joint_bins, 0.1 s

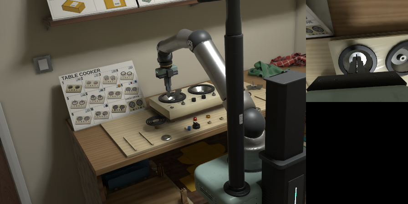R joints -5 39 -9 70 5 72 -3, 661 -1 127, 1 -1 -100, -1 -100 1, 2. Torso joints 461. Base. Camera -784 740 690, 85 -38 -36, -44 -89 -11

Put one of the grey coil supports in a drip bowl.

128 130 128 130 128 124 128 0 128 128 128 128
